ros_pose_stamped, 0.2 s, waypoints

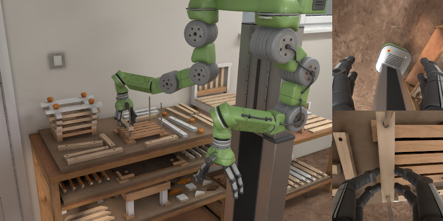R 265 -590 113, -11 0 -99, -99 0 11, 23, tips 18 -20 146, 18 19 146, -18 19 146, -18 -20 146. L 265 190 153, 0 0 -100, 34 -94 0, 126, tips 18 74 147, 18 -74 147, -18 -74 147, -18 74 147. Base. Camera 931 962 770, -48 -81 -33, -86 50 1
right_pose: {position: {x: 0.2646, y: -0.5900, z: 0.1126}, orientation: {x: 0.705, y: -0.707, z: -0.037, w: 0.038}}
right_gripper: {position: 0.0234}
right_thumb: {thumb_x: 0.0184, thumb_y: -0.0202, thumb_z: 0.1459}
right_index: {index_x: 0.0184, index_y: 0.0192, index_z: 0.1462}
right_middle: {middle_x: -0.0184, middle_y: 0.0193, middle_z: 0.1463}
right_ring: {ring_x: -0.0184, ring_y: -0.0201, ring_z: 0.1463}
left_pose: {position: {x: 0.2647, y: 0.1897, z: 0.1527}, orientation: {x: -0.985, y: -0.175, z: 0.000, w: 0.000}}
left_gripper: {position: 0.1261}
left_thumb: {thumb_x: 0.0184, thumb_y: 0.0740, thumb_z: 0.1466}
left_index: {index_x: 0.0184, index_y: -0.0741, index_z: 0.1465}
left_middle: {middle_x: -0.0184, middle_y: -0.0741, middle_z: 0.1465}
left_ring: {ring_x: -0.0184, ring_y: 0.0741, ring_z: 0.1465}
base: {forward: 0.0000, left: 0.0000, turn_left: 0.000}

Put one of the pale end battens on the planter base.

right_pose: {position: {x: 0.2648, y: -0.5897, z: 0.0927}, orientation: {x: 0.705, y: -0.707, z: -0.035, w: 0.039}}
right_gripper: {position: 0.0086}
right_thumb: {thumb_x: 0.0184, thumb_y: -0.0123, thumb_z: 0.1431}
right_index: {index_x: 0.0184, index_y: 0.0066, index_z: 0.1420}
right_middle: {middle_x: -0.0184, middle_y: 0.0059, middle_z: 0.1415}
right_ring: {ring_x: -0.0184, ring_y: -0.0063, ring_z: 0.1414}
left_pose: {position: {x: 0.2649, y: 0.1900, z: 0.1526}, orientation: {x: -0.985, y: -0.175, z: 0.000, w: 0.000}}
